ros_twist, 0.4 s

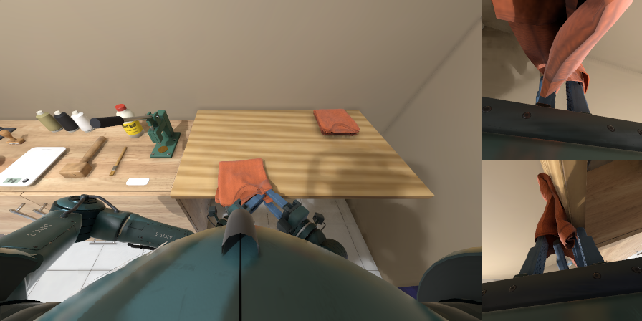R 356 -91 811, 80 59 -14, -17 0 -98, 44. L 358 -63 808, 71 -71 -7, 8 -1 100, 15. Base. Head 0 49. Camera 107 0 1278, 66 0 -75, 0 -100 0

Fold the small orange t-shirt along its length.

right_twist: {linear: {x: 0.000, y: 0.000, z: 0.000}, angular: {x: 0.00, y: 0.00, z: 0.00}}
right_gripper: {position: 0.044}
left_twist: {linear: {x: 0.003, y: -0.003, z: 0.001}, angular: {x: 0.00, y: 0.00, z: 0.00}}
left_gripper: {position: 0.007}
cmd_vel: {linear: {x: 0.000, y: 0.000}, angular: {z: 0.000}}
head: {pan: 0.00, tilt: 0.00}
